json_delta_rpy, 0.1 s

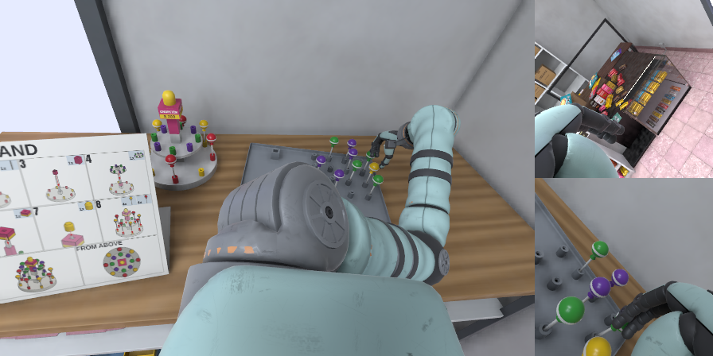R -254 -680 116, 0 0 -100, 19 -98 0, 34, tips 12 16 105, 20 63 106, 5 63 106. L 414 292 456, 1 0 -100, -100 0 -1, 81, tips 13 10 103, 18 -89 104, 3 -90 105. Base. Head -85 44. Camera 41 -82 564, 1 -72 -69, -99 -9 8

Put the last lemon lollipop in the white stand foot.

{"right": {"position": {"x": -0.3, "y": -0.2, "z": -4.4}}}
